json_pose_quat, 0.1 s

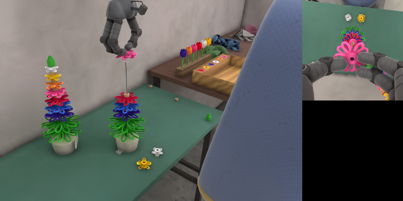R 579 92 387, -1 0 -100, -26 97 0, 16, tips 0 -21 159, 15 18 160, -15 18 160. Camera -119 553 674, 67 -56 -49, -63 -78 3
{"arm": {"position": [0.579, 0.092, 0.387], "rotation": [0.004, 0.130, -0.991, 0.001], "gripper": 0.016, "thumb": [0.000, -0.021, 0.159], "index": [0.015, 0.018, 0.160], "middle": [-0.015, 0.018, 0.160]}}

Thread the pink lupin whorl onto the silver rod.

{"arm": {"position": [0.579, 0.094, 0.375], "gripper": 0.002, "thumb": [0.000, -0.016, 0.156], "index": [0.015, 0.015, 0.159], "middle": [-0.015, 0.013, 0.158]}}
